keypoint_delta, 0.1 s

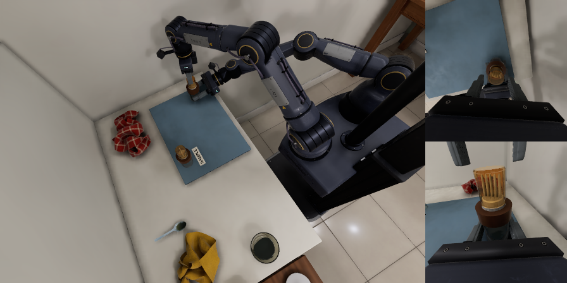R -171 823 663, -89 29 -35, -36 0 93, 51. L -166 704 665, -1 100 0, -14 0 99, 54. Base. Camera 1667, -8 90 44, 100 9 0

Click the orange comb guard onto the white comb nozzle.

R500500500496500510504500490 L500513500 B500500500
